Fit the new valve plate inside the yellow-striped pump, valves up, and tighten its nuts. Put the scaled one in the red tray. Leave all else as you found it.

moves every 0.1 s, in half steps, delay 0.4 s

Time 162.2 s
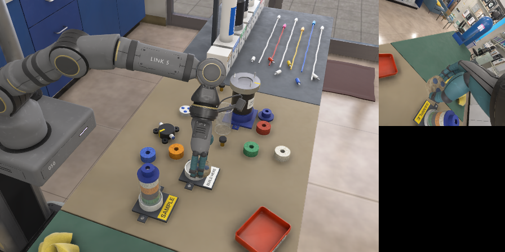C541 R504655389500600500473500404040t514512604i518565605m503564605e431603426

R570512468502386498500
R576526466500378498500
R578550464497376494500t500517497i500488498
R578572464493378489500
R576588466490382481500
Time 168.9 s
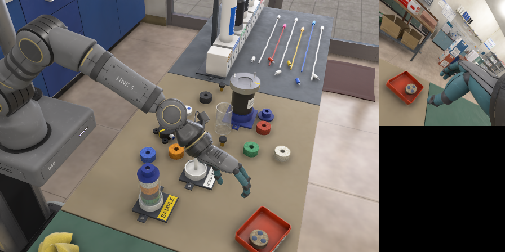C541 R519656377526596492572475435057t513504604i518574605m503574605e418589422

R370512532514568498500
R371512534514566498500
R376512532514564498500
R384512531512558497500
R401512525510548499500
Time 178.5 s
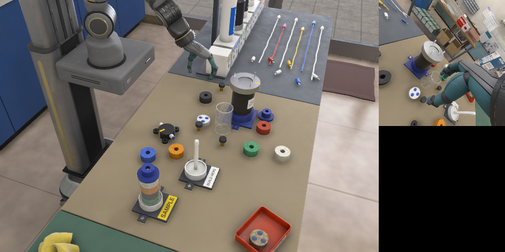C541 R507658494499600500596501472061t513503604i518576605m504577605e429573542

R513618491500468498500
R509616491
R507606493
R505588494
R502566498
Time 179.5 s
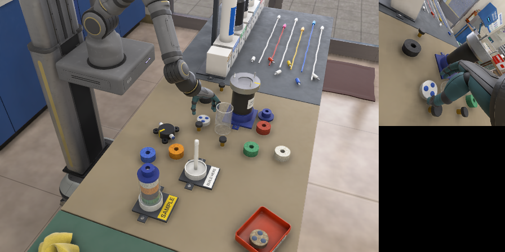C541 R510696491500600500594500535061t513503604i518576605m504577605e461593526

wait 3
R500508498t500505500i500496500m500496500
R498514498m500495500
R498520498t500505500i500496500
R498520498t500505500i500495500m500495500
R500516498t500504500i500495500m500495500
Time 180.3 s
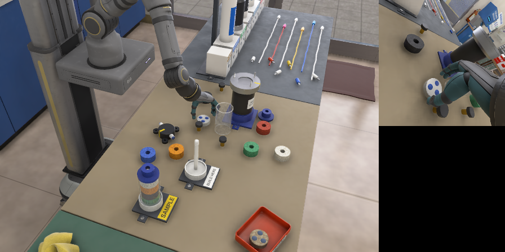C541 R510699491500600500594500535061t513503604i518576605m504577605e462594525

R500512498t500504500i500495500m500495500
Rt500504500i500495500m500495500
Rt500504500i500495500m500495500
Rt500499500i501500500m500495500
Rt500504500i500498500m500499500
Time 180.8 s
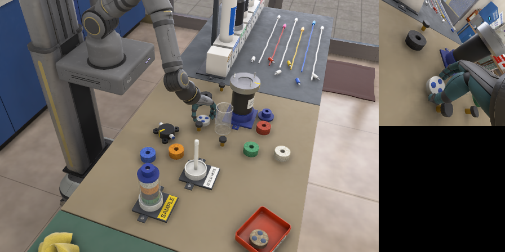C541 R510703491500600500594500535048t513509605i517569605m504570605e463597524

Rt500509499i500495499m500499499
R500498500t501514498i500492499m500498499
R500494500m500497499
R500486500t501513498i500491499m500495499e499496508
R500476500i499491499m500494499e495488511
R500466500e492484513
R500464500
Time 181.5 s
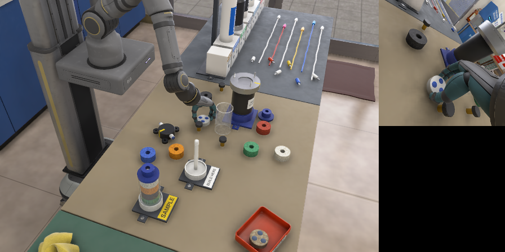C541 R510704491500600500594500535041t513512604i518566605m504566605e464597523

R500466500502500500500
R500476500
R500486498
R500494498
hold
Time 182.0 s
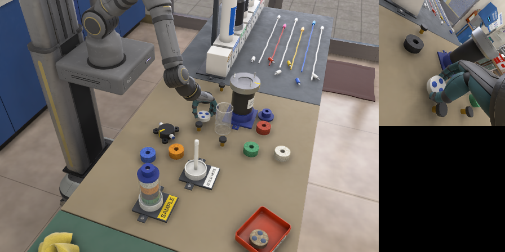C541 R510698491500600500594500535041t513512604i518565605m504565605e462594526

hold
hold
R500484502498502498500
R501466506496504496500
R503436510497508492500
R505414513495510491500
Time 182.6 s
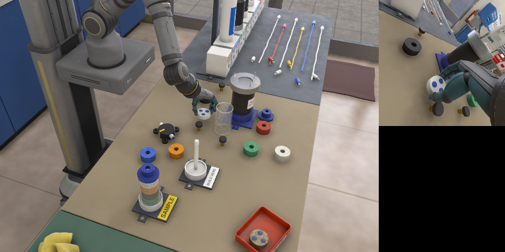C541 R510696491500600501594500535041t513512604i518565605m504565605e461593526

R504394515495514489500
R504380517497516492500
R506374519499516492500
R506370519500516496500
R510370517502516498500
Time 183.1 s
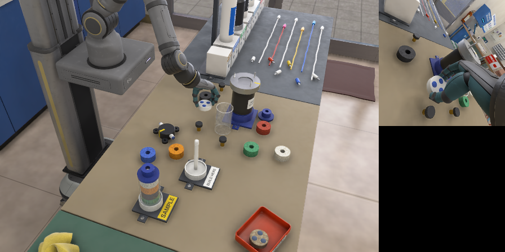C541 R511685492504600498595497531040t513512604i518565605m504565605e456587530

R514372518502516498500t499513498
R538388516502518498500
R563412515504518500500
R591460512506518505500
R608506508507516507500
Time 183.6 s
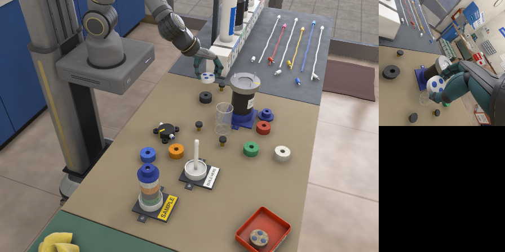C541 R512659496508600496598493520040t513512604i518565605m504565605e438576539

R614544505505516509500e612546504
R610562502505514509500
R595566500505512509500
R575562498503508506500
R545552497
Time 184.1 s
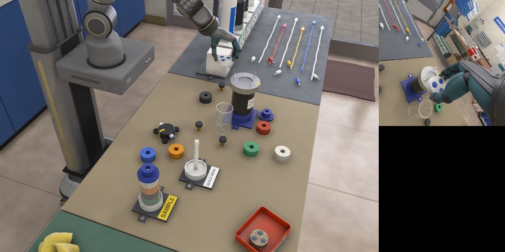C541 R528647499505600499600495507040t512512604i518565605m504565605e439576541

R520542498t502513499m500495499
R506526499
R500516498
R500508500
hold
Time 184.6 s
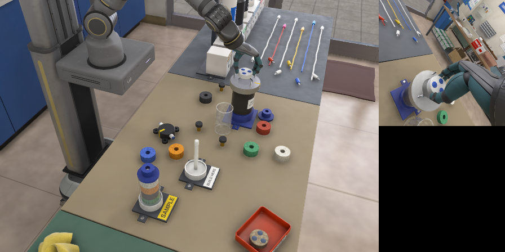C541 R544659499499600501600501501040t512512604i518565605m504565605e459587540

hold
hold
hold
hold
hold
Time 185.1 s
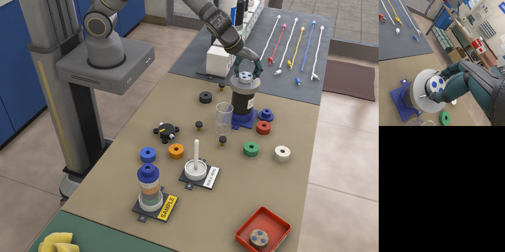C541 R545662499500600501600500500041t513512605i518565605m503565605e460588540

R500500498
R500504498
R500510498
R498512500t500513498
R498512500
hold
R500504498
R500502498
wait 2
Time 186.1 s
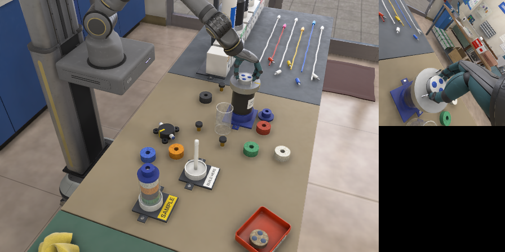C541 R545664499500600501600500500041t513512605i518565605m503565605e461588539

hold
Rt500510498i500494499m500497499
Rt500503500i500498500m500499500
Rt500499500i500501500m500501500
Rt500499500i500501500m500501500
Rt500498500i500502500m500502500
Rt500498500i500502500m500503500
Rt500495500i500506500m500506500
Rt500490500i500511500m500511500
Rt500487500i500514500m500514500
hold
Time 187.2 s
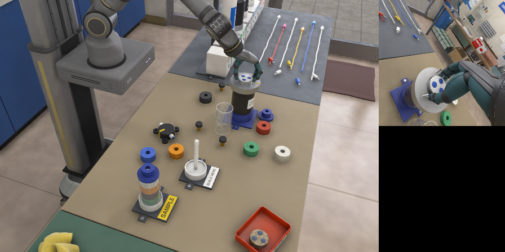C541 R545665499500600501600500500045t513510605i518567605m503567605e461589539

hold
hold
hold
hold
R498496500
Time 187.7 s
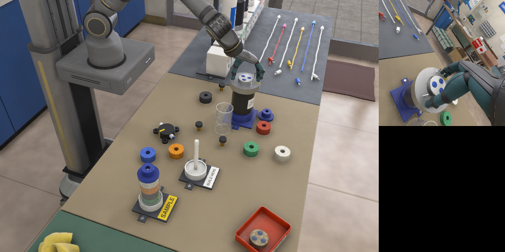C541 R545665499500600501600500500073t513497605i518582606m503582606e461589539

R496484498
R489470495500504500500
R460470483499516494500
R423480471495534487500
R390492460494566481500
R372500454494594479500
R380510458498602482500
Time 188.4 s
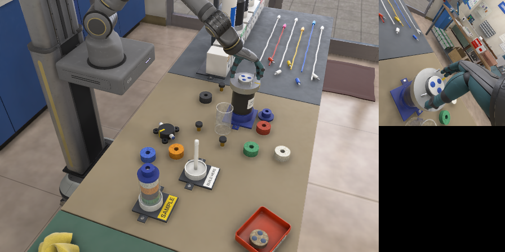C541 R544662498500600501600500499075t513495605i518583606m503583605e460588540

R395520464502598484500
R411526466504590486500
R411536464507596491500
R404542459509608491500e592584665
R402554459509622493500e618634672
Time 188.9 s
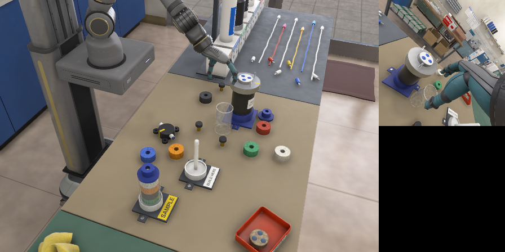C541 R521661491511599494585487448075t513495605i518583606m503583605e442577544

R402566457511630495500e629678643
R402582455514632502500
R402590455517630508500
R404592457519612514500
R410588462516586516500
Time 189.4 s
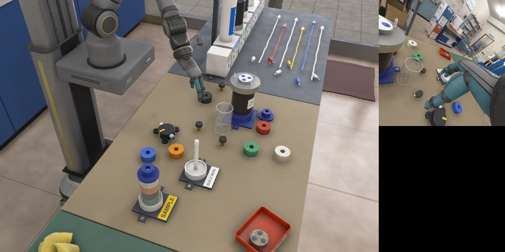C541 R501671484513599493525489404075t513495605i518583606m503583605e452586569

R433574472513552511500
R460560483507526507500
R483540492
R494524497
R498510498
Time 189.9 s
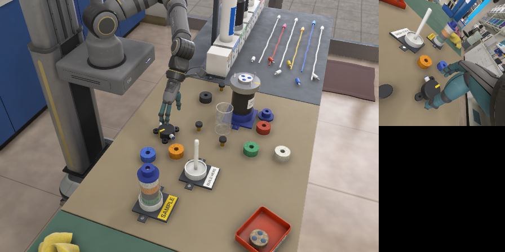C541 R481689476502600498448499415075t513495605i518583606m503583605e474619575

hold
R500502498
hold
hold
hold
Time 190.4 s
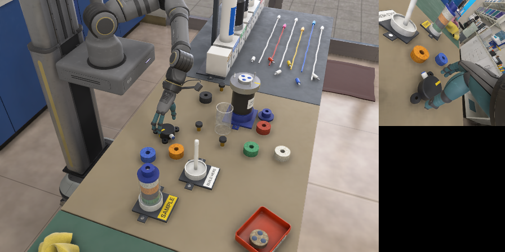C541 R478696474500600500442500419075t513495605i518583606m503583605e478624570

R500510498t500504500i500497500m500497500
R502520498t500505500i500496500m500495500
R502528498i500496500
R502530498t500504500i500496500m500495500
R500524498t500504500i500496500m500495500
R500514498t500504500i500496500m500495500
R500506498t500504500i500496500m500495500
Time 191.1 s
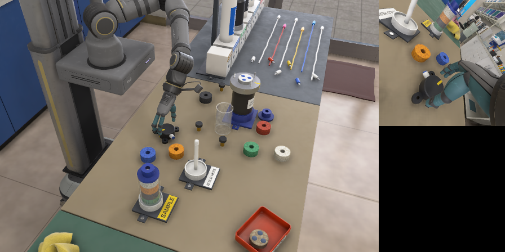C541 R478699474500600500442500419068t513499605i518579606m503580605e478625570

Rt500504500i500496500m500495500
Rt500504500i500496500m500495500
Rt500499500i500496500m500495500
Rt500501500i500501500m500499500
Rt500506500i500498500m500499499
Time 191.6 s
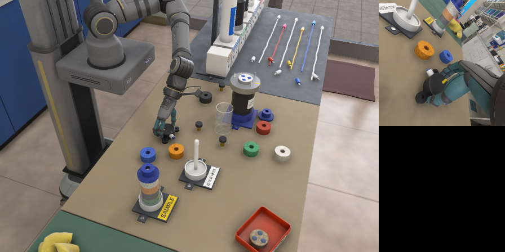C541 R478702474500600500442500419056t513504605i518574606m503573605e479627569

R500494500t500513500i500495500m500498499
R500488500t501516499i500492499m500496499
R500476500t501514499m500495499e497496506
R500468498i499491499m500493499
R498464498t500513499
R498466498
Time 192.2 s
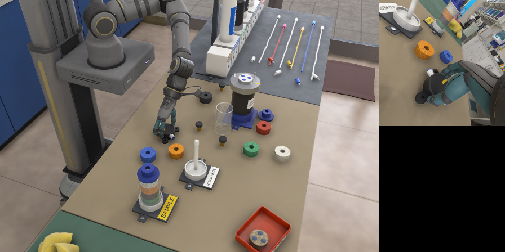C541 R478702474500600500442500419053t513506605i518572606m503571605e479627569

R498474500i500491500
R500484500
hold
hold
hold
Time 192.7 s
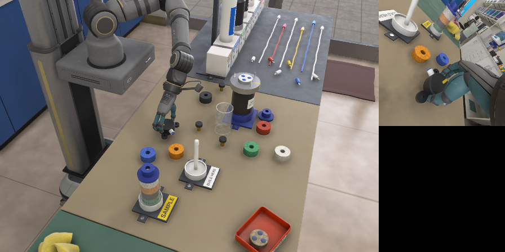C541 R478696474500600500442500419052t513507605i517571605m503571605e478624570

R512490503500490500500
R525478507500478500500
R547458515500454500500
R562444523500434500500
R577430531500414500500
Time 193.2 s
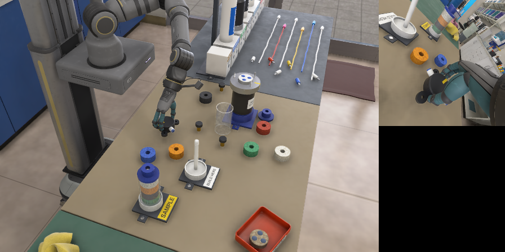C541 R478695474500600500442500419052t513506605i518571605m503570605e478624570

R587422534500404500500e437390507
R593418534500398500500e427378486
R595418535500396500500
R595416535500396500500
R595418535500396500500
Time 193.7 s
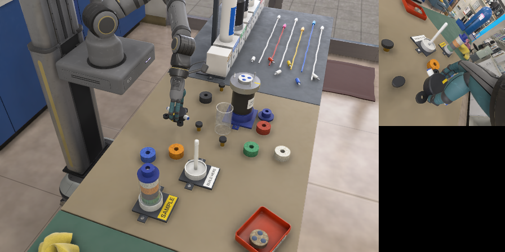C541 R490684478500600500480500402052t513506605i518571605m503570605e472613575

R595416537502396500500
R597416535502396500500
R599416535500396498500e456460405
R602424538500396498500e491488420
R608442540500400498500e529512439
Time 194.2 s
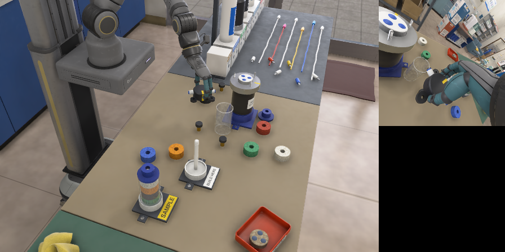C541 R510668486499600500552501415052t513506605i518571605m503570605e456588567

R612466543502408498500e558532450
R602490540502428498500
R583510533502450498500
R552524522502472500500
R525530511502488500500
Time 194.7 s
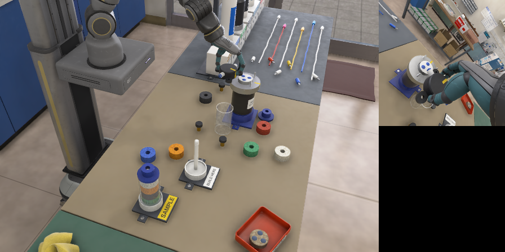C541 R531652494499600499596501472052t513506605i518571605m503570605e449580548

R508526503
R500516500
hold
R498504500
hold
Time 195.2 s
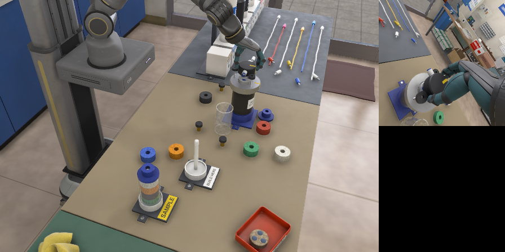C541 R545654499499600499600501501052t513506605i518571605m503570605e459587543

R500500498
hold
hold
hold
hold
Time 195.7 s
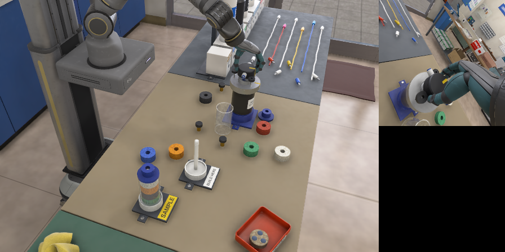C541 R545656499500600500600500501052t513506605i518571605m503570605e460587542

Rt499514499m501495500
hold
R498500500502502498500
R498504500
R498510498
R500514498
R500518498
R500518500
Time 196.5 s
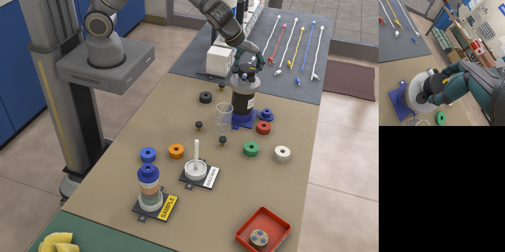C541 R545656499500600500600500501052t512507604i518571605m504571606e460587542

R498518500t502514499m500494499
R500518500
R500516500
R500514500
hold
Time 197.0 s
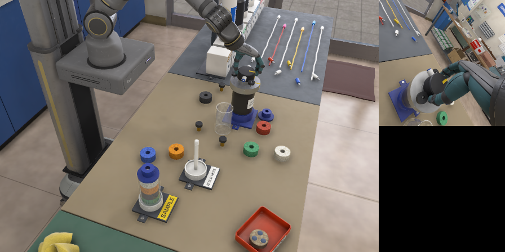C541 R545660499500600501600500500052t511507604i518571605m504571606e460588542

R498506498
hold
hold
hold
Rt500510500i499494500m500496500
